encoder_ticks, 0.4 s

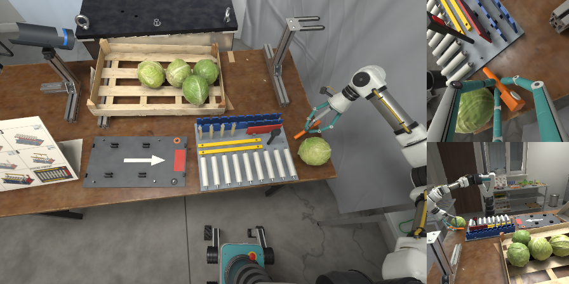R joints 84 46 -71 79 105 -97 92, 633 -249 70, -23 37 -90, 47 -77 -44, 13, tips 0 -12 199, 13 6 199, -11 6 199. Torso joints 254. Base. Camera 191 193 868, 41 -2 -91, 2 -100 3
3002,2568,1244,2944,3239,941,3099,13,0,-12,199,13,6,199,-11,6,199,254,0,0,2048

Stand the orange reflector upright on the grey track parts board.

3057,2590,1200,3081,3154,946,3210,0,0,-9,198,3,4,196,-1,4,196,254,0,0,2048
